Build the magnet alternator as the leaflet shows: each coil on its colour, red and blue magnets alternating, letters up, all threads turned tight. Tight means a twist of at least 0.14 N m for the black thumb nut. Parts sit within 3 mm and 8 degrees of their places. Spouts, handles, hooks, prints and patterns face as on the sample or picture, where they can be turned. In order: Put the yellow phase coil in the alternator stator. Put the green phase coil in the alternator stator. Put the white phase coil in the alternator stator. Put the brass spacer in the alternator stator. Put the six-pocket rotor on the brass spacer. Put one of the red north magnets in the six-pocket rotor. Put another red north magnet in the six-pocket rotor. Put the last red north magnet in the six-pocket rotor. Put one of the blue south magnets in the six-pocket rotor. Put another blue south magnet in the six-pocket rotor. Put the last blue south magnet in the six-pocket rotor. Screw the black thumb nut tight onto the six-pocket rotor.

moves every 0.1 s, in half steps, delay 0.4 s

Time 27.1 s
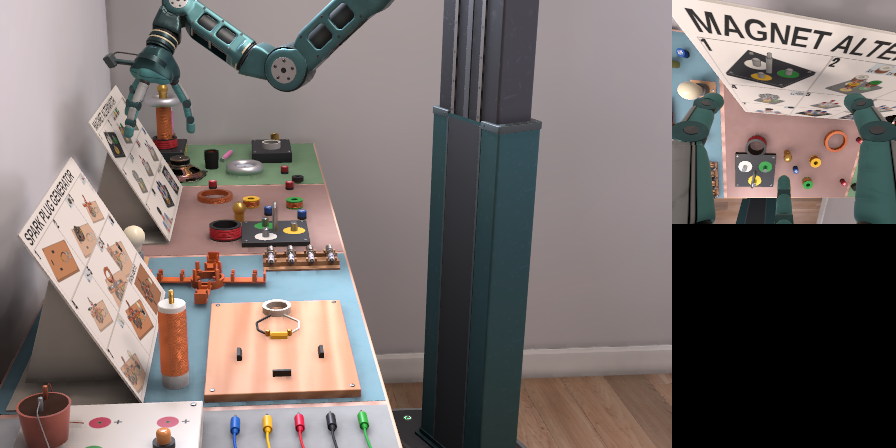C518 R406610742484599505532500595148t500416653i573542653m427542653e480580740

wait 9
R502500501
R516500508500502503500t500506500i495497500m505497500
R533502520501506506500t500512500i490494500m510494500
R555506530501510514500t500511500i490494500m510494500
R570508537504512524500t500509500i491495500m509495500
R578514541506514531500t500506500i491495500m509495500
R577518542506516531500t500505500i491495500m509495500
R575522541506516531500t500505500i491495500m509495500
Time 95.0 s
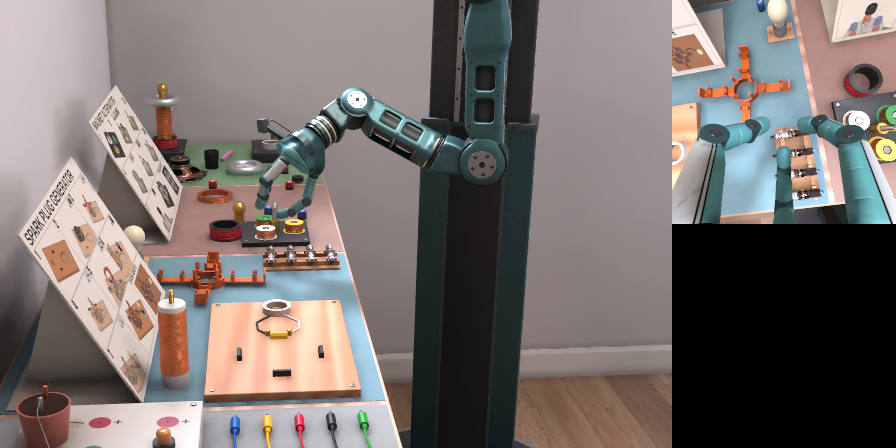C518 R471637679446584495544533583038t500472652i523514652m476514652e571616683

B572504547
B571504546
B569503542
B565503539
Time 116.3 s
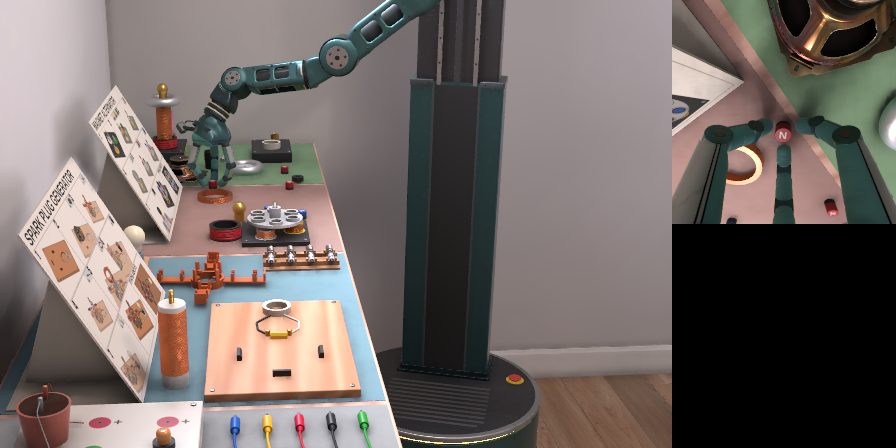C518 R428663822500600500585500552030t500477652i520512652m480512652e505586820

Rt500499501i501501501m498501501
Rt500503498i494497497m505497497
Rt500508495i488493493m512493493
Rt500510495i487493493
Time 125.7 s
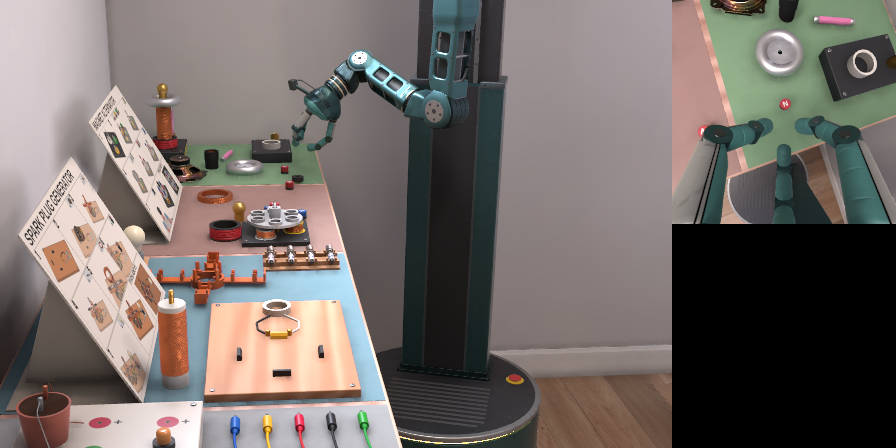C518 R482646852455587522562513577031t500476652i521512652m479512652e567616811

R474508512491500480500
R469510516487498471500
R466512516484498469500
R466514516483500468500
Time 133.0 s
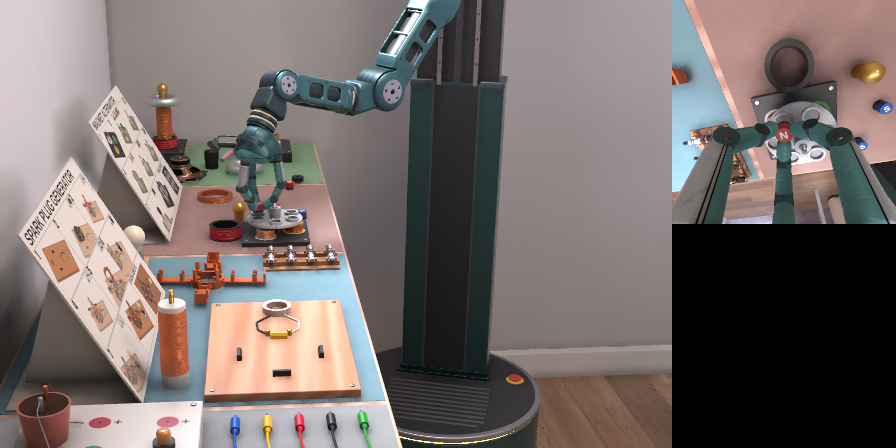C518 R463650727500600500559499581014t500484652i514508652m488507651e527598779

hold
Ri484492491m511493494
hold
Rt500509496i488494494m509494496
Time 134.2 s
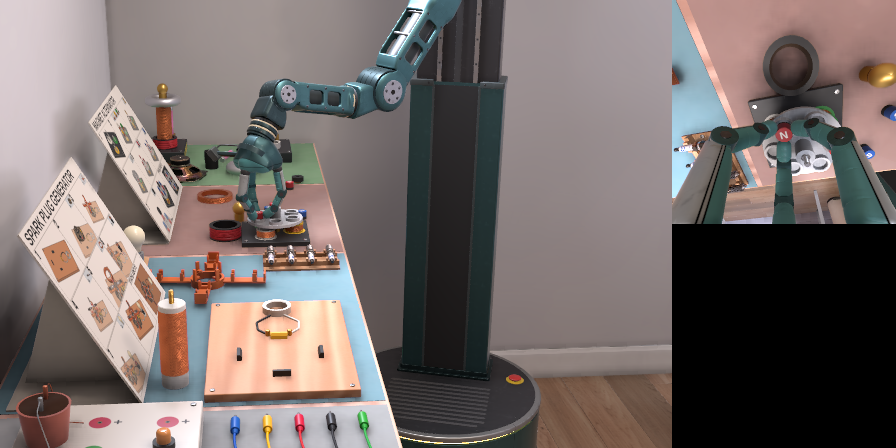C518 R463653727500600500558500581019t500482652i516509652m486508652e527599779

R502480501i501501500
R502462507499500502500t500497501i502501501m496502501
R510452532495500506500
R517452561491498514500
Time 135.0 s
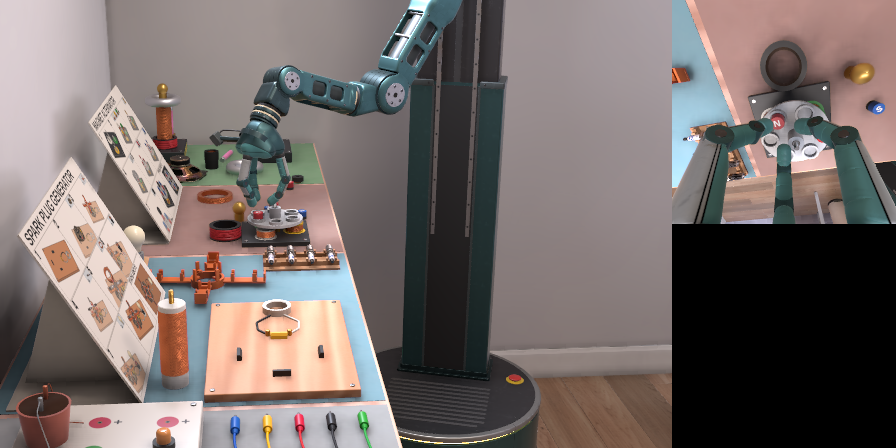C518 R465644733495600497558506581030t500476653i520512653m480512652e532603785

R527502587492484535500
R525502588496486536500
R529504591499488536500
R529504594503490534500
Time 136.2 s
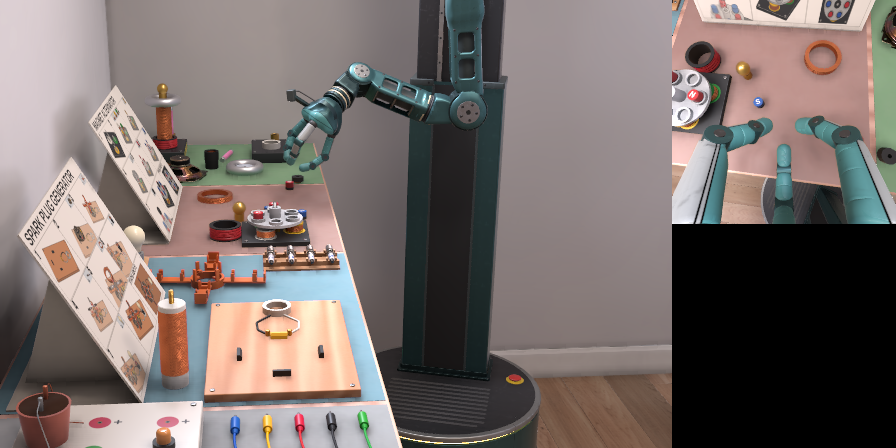C518 R481641793445583489523528593032t500476653i521512653m479512652e580615808

R518520569509516492500
R511522546505512494500
R505514522503508497500
R502506507
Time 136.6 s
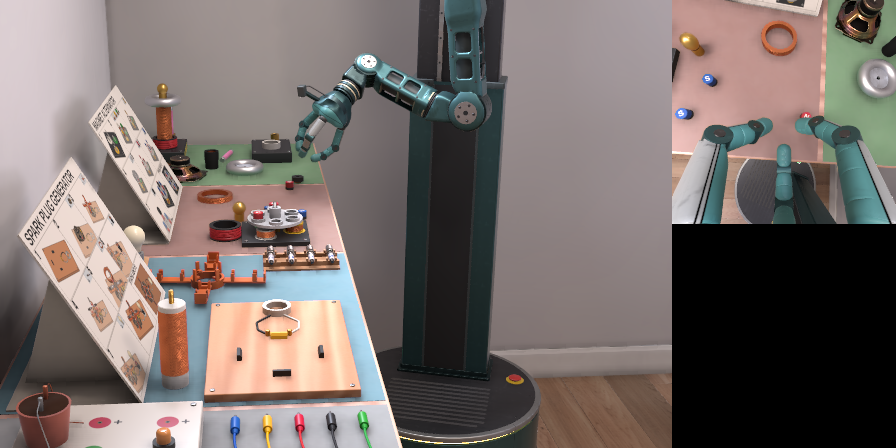C518 R487642814448585502529516595032t500476653i521512653m479512652e580615805

hold
R500500500
R497500500500500497500
R489502501498498493500
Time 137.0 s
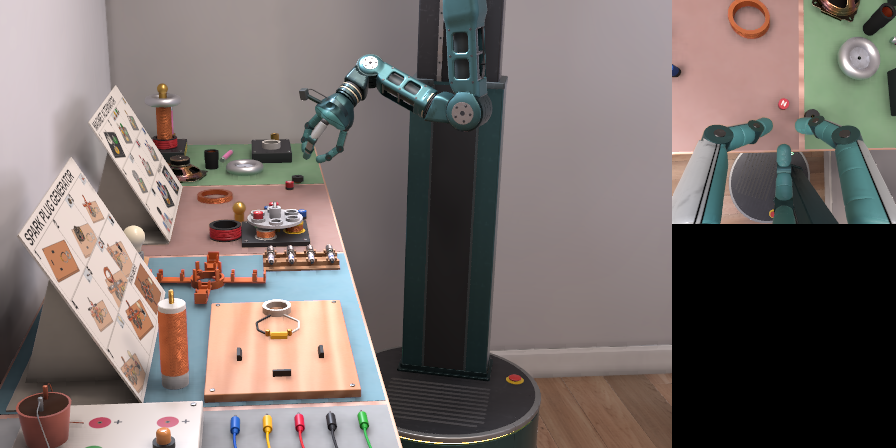C518 R488645820450586507535513593032t500476653i521512653m479512652e580615804

R480506502499498486500
R471508504498498477500
R465510505497496469500
R461512504495496465500
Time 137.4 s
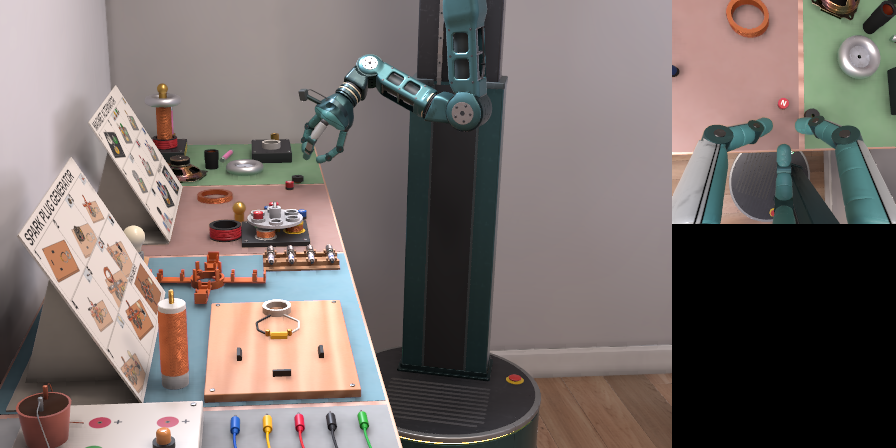C518 R488646820452588506535512593032t500476653i521512653m479512652e579615805

R462516502495496462500
R465520502495496462500
R469524503497496463500
R479540503497496472500
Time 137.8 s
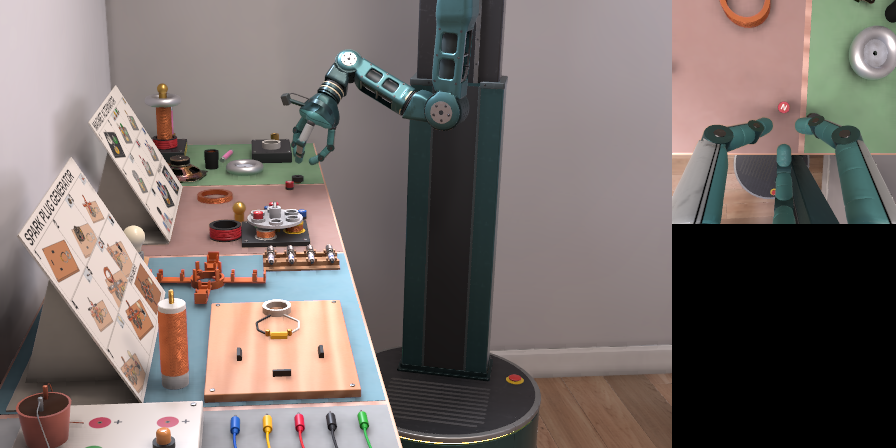C518 R481648821471596504535507594032t500476653i521512653m479512652e563616812

R487554503498498480500
R494554501
R498540499
R503522500
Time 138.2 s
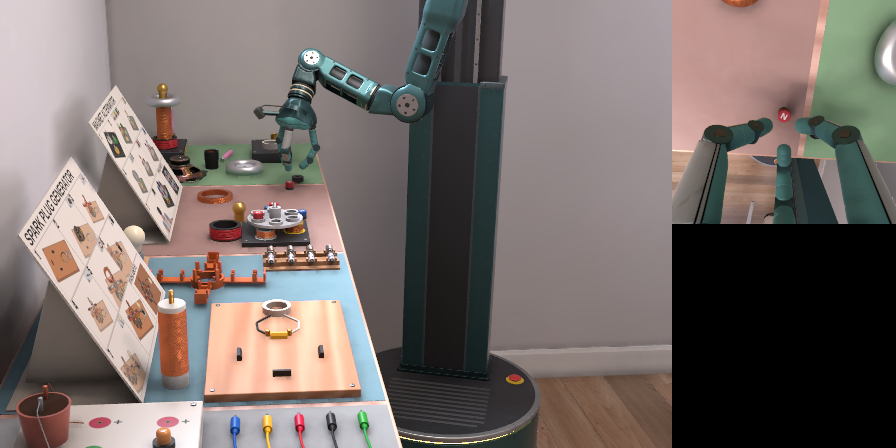C518 R476654821496600501533501594032t500476653i521512653m479512652e545612817

hold
hold
hold
Rt500504500i497498500m503498500
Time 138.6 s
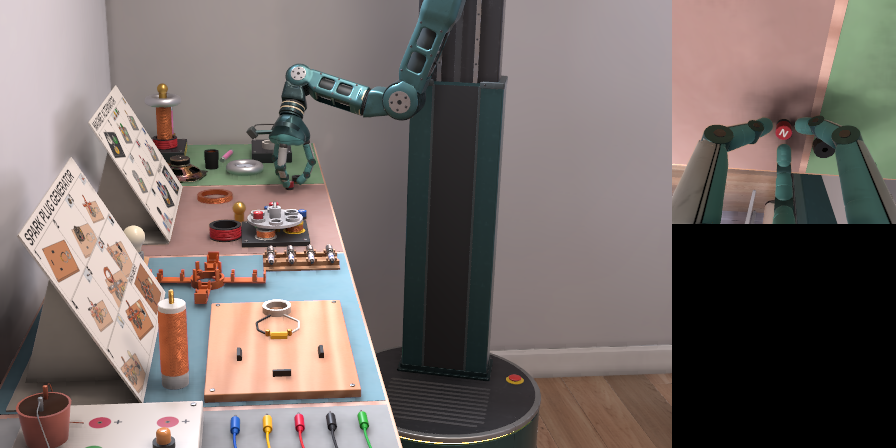C518 R475663821500600500533500594032t500476653i521512653m479512652e544612818

R500502500t500509500i492495500m508496500
Rt500502499i497498499m503498499
Rt500506497i491495496m509495496
Rt500501500i499499500m503498500
Rt500503500i496498499m503498499
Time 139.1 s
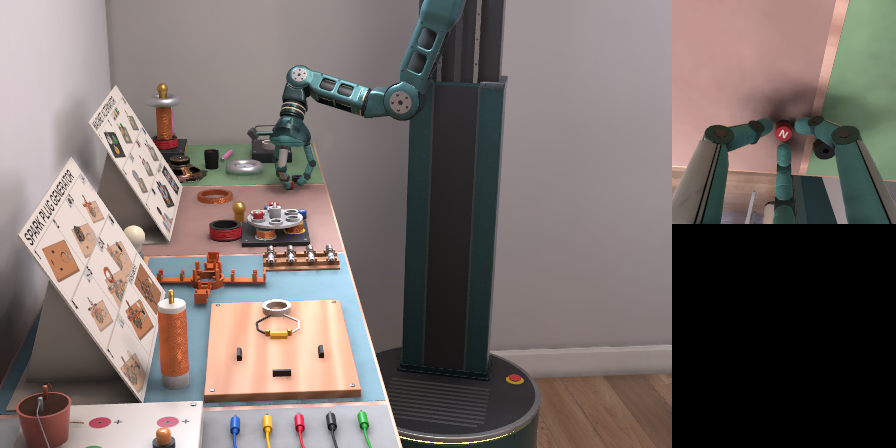C518 R475663821500600500533500594025t500479653i519511653m482511653e544612818

Rt500506498i492496496m506497497
Rt500509496i488493494m509495495
Rm509495495
hold
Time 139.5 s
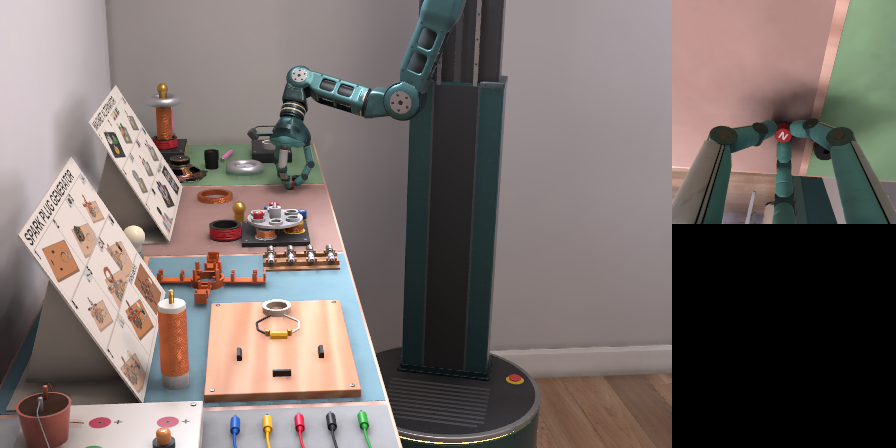C518 R475663821500600500533500594018t500481652i515509652m486508652e544612818

Rm509495495
Rt500509496i489494494
hold
R500494500m510494495
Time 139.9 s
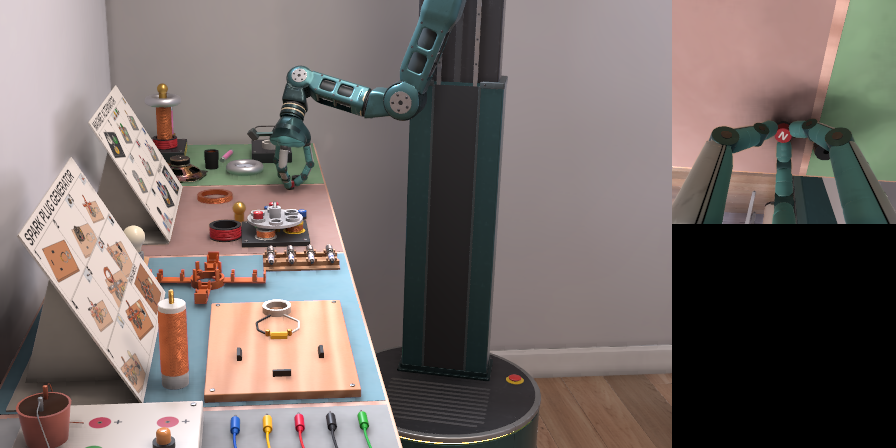C518 R475663821500600500533500594015t500482652i514508652m487507651e544612818

R500480500t500510495i488493493
R498462499m510494494
R500444497499498502500i488492493
R502434488501496506500i487492493m511494494
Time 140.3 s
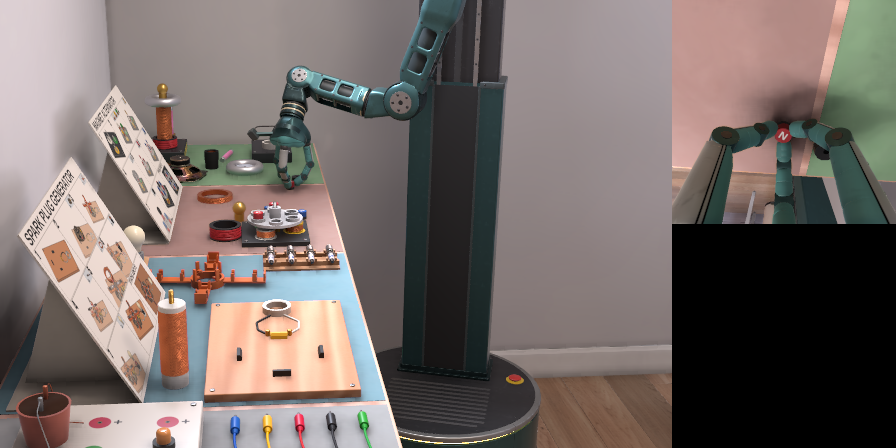C518 R475663821500600500533500594015t500483652i514508652m487507651e544612818

R504432470503490515500t500510495
R507438451502482525500t500511495i486491492m512493494
R507456438501478530500
R508474434501476530500m512493493
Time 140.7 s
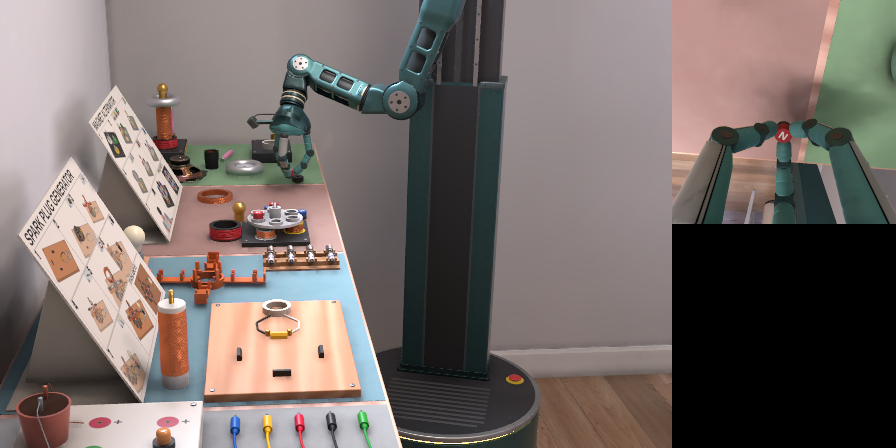C518 R475652820498600500532501595015t500483651i514508651m487507651e543611818

R506486433500474528500
R506492433500474528500
R506498433498474527500
R506500433497474529500
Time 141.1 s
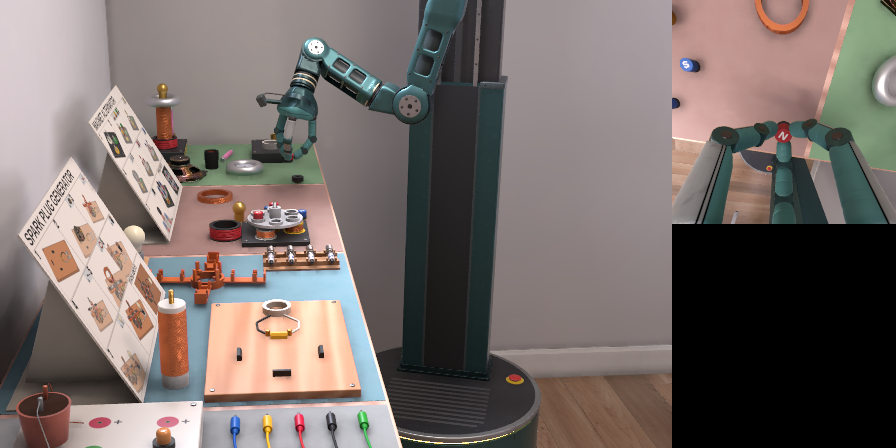C518 R476643809478597500517504599015t500483652i514508651m488507651e551614813

R506502433497474529500
R506502427497472526500
R505500416499468517500
R504500407501466506500
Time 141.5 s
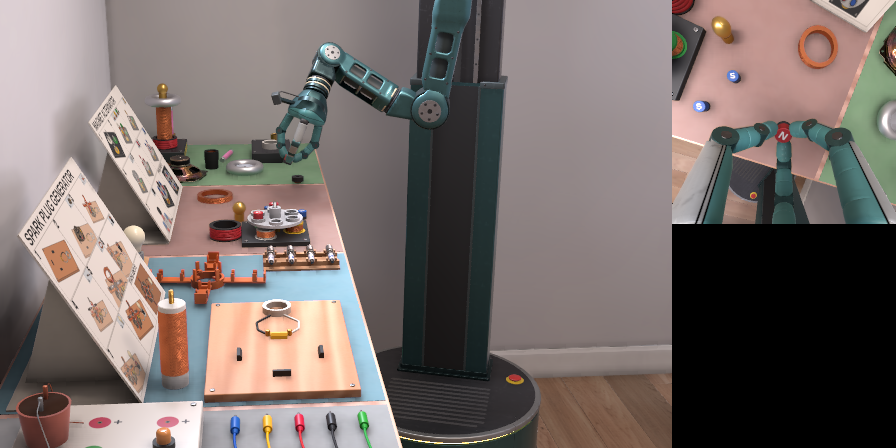C518 R477641794459591493497506600015t500483652i514508651m488507651e561615810

R503500409505468494500
R501498418510470482500
R501498423513474475500
R501498426514476473500
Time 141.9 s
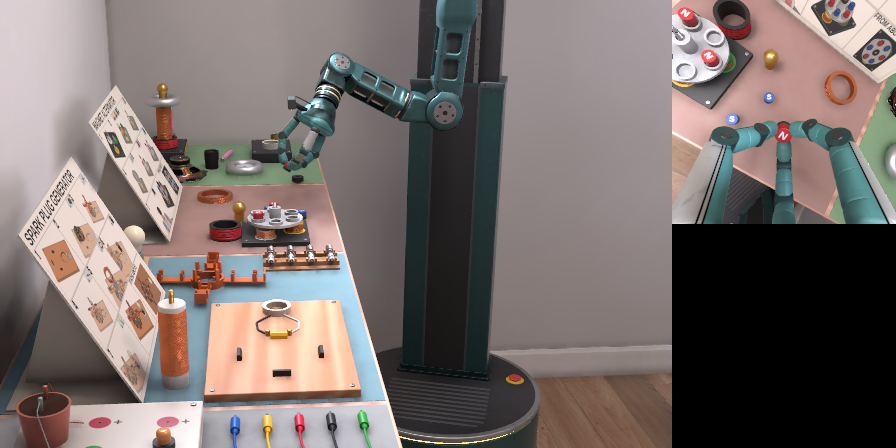C518 R478641776450585483474504596015t500483652i514508651m488507651e564616809

R501498426514476473500
R500498425517476473500
R500498425517478473500
R501498423519478474500i486491492
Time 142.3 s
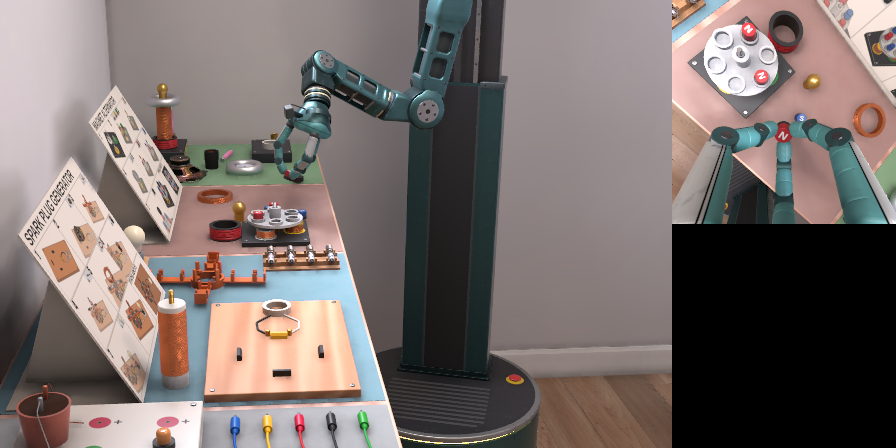C518 R479642760467593483456501590015t500483652i514508651m488507651e548613803

R501498420518478476500i487491492
R502498419515480479500i487491492
R504498433511486486500i487491492
R504500451505490494500i487491492
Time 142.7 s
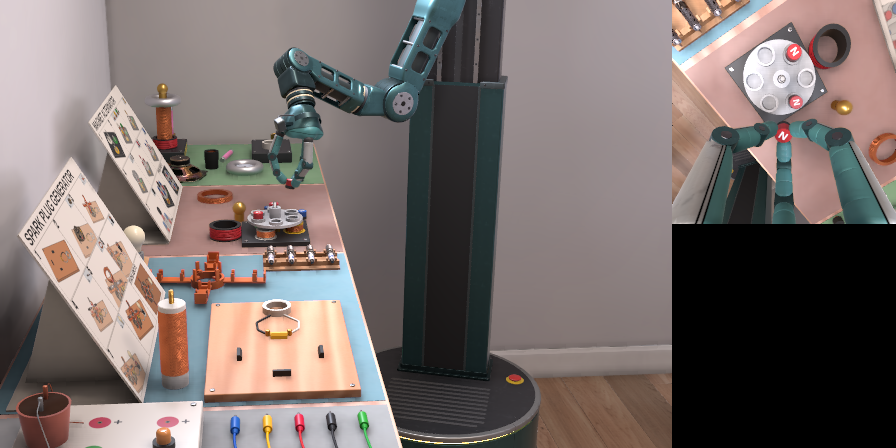C518 R480642744488599492442500581015t500483652i514508651m488507651e532605791

R502500476i487491492
Ri487491492
Ri487490492
R500500500i487490492
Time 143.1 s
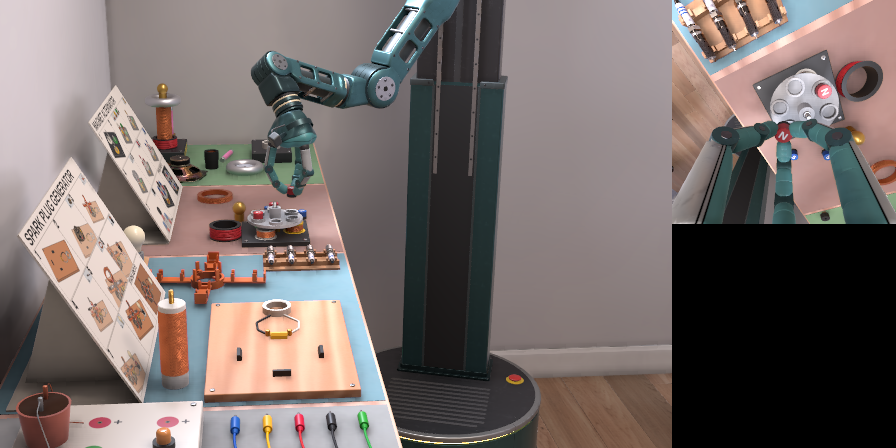C518 R480642730500600500433500574015t500483652i514508651m488507651e523596779

R500504500i487490492
R500514500i487490492
R500526503i487490492
R500536503i487490492
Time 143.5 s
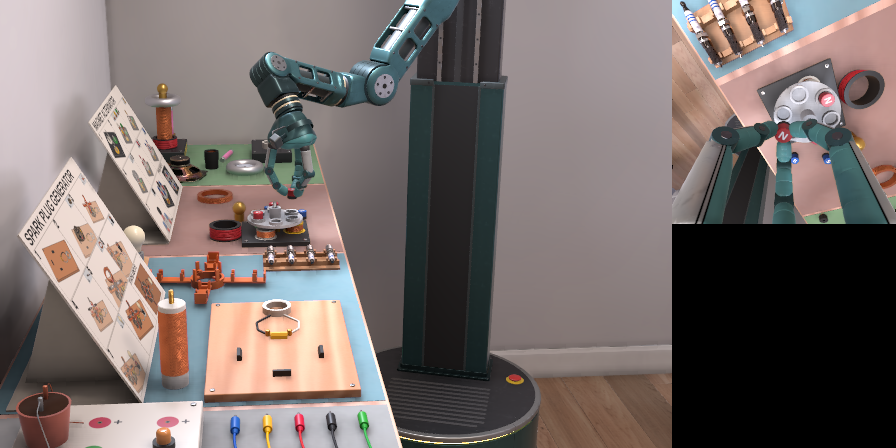C518 R480641729500600500433500574015t500483652i514508651m488507651e523595778

R500540503i487490492
R500532500i487490492
R500524500i487490492
R500518500i487490492
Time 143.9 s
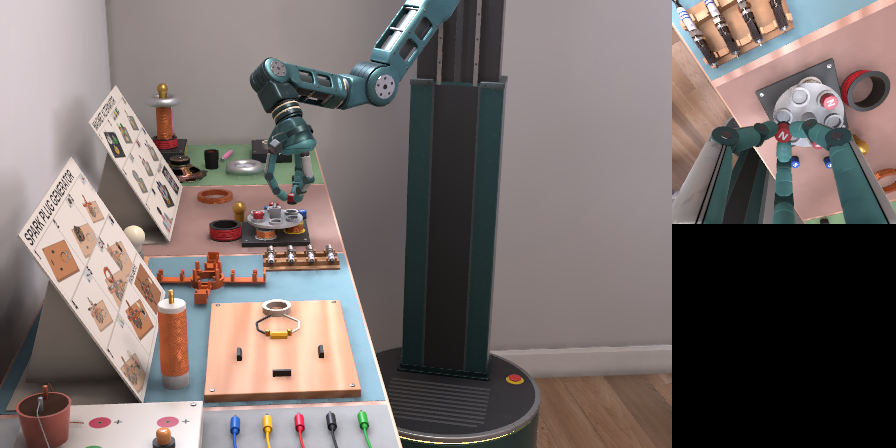C518 R481646729500600500433500574015t500483652i514508651m488507651e523596779

R502516501t500512494i487490492m511494494
Ri487490492
R500502500i487490492
Ri487490492
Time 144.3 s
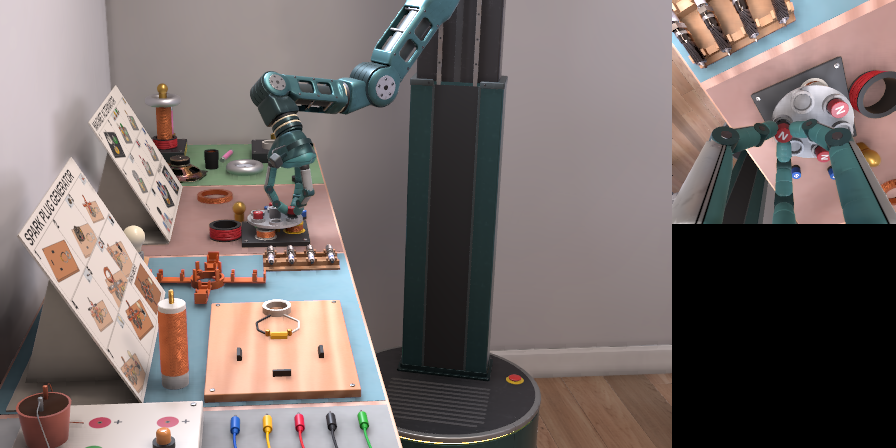C518 R480652729500600500433500574015t500483652i514508651m488507651e524596779

Ri487490492
Rt500508496i491493495m508495496
R500500500500498500500t500502499i497498499m502499499
R500498500t500499500i501500500m499500500
Rt500499500i501501500m499501500
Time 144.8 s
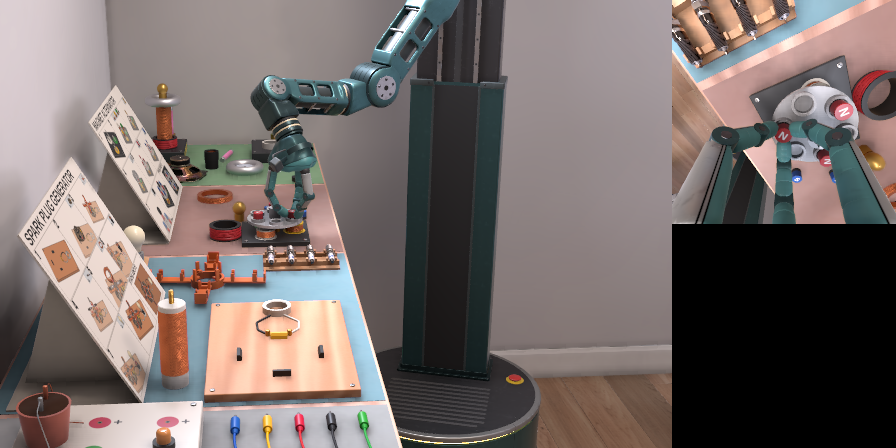C518 R481653729500600500433500574015t500483651i514508651m488507651e524596779

R500500500t500498500i502501500m499501500
Rt500498500m498501500
Rt500498500i502501500
Ri502501500m497502500
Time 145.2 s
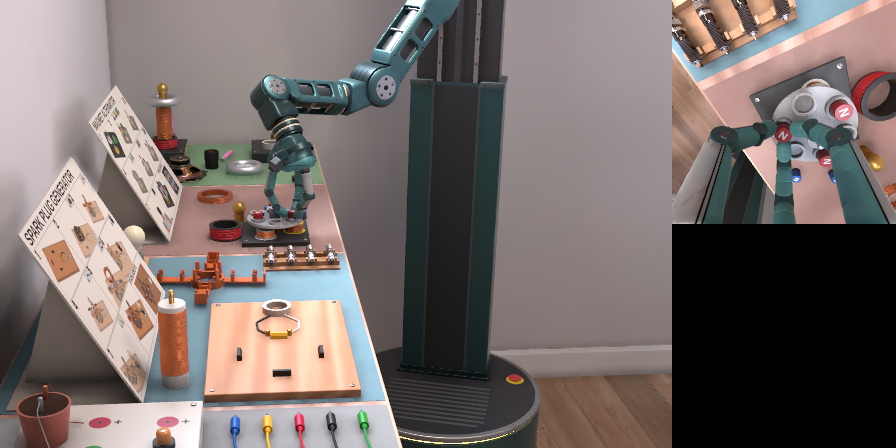C518 R480653729500600500432500573018t500481652i515509652m486508651e524596779

R500492500t500499500i503502500m497502500
R500476500t500499500m497502501
R502462507499504502500t500497500i503502500m496502501
R509456523495514506500
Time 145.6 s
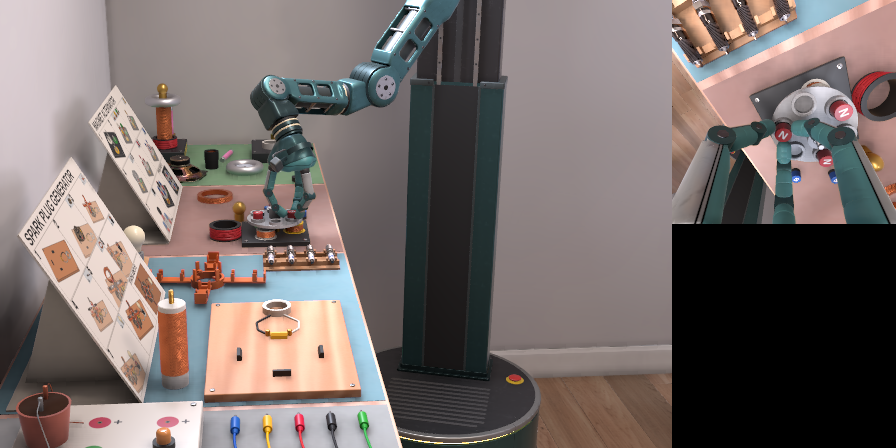C518 R480653729500600500432500573022t500479652i517510652m484509651e524596779

R516460537490524510500t500498501
R518472544487530513500
R517484542485534511500
R517492542485534511500
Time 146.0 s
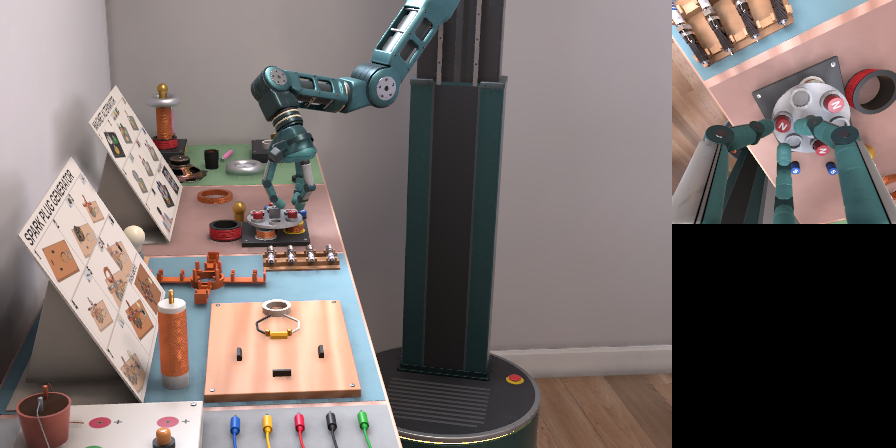C518 R481646731498600498435500576029t500476652i520512652m480511652e526599781

R515496541485534511500
R515498541485534511500m499500500
R515500541484534510500
R517502542484534510500
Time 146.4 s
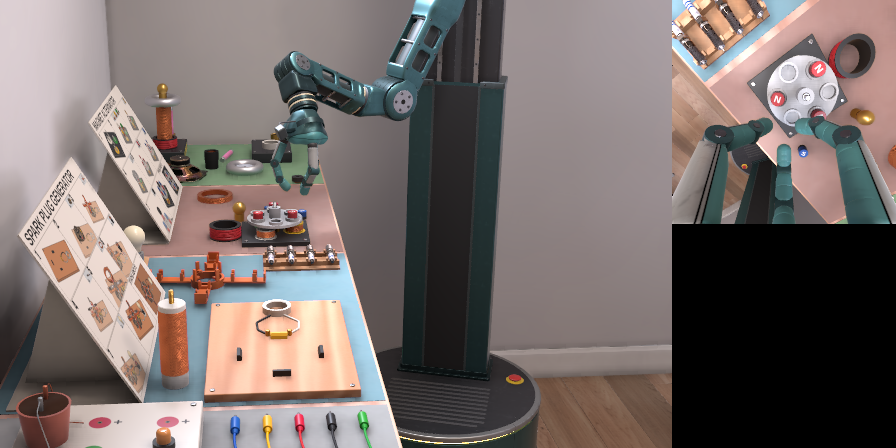C518 R484642740488599489454504589031t500476653i521512652m479512652e537608792

R517502542484532510500
R517500540482532509500
R515500538482534509500
R515502541485536506500
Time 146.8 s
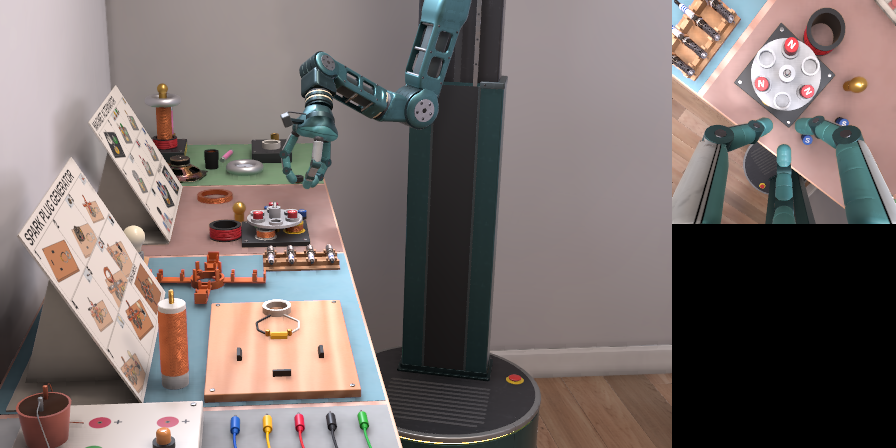C518 R487642748477596482477512597032t500476653i521512652m479512652e552614802

R516502544488534498500
R516500544494532492500
R514502543497530487500
R513510537502522488500
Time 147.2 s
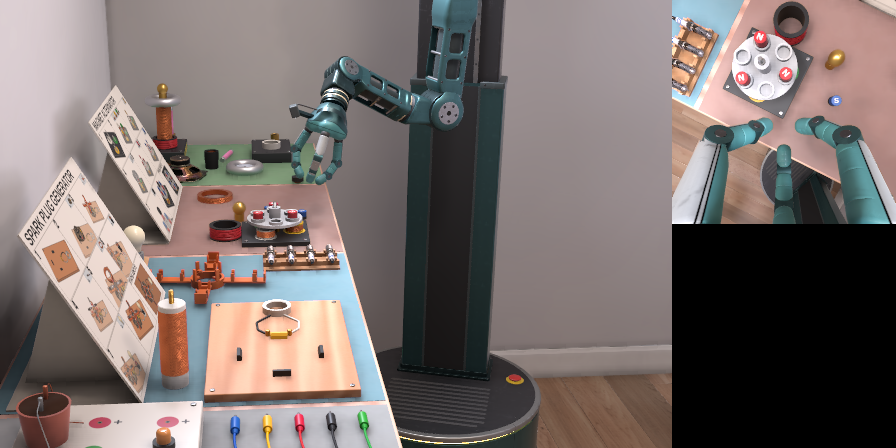C518 R490642757466592478500524597032t500476653i521512652m479512652e567616809

R510512529502514491500
hold
hold
hold
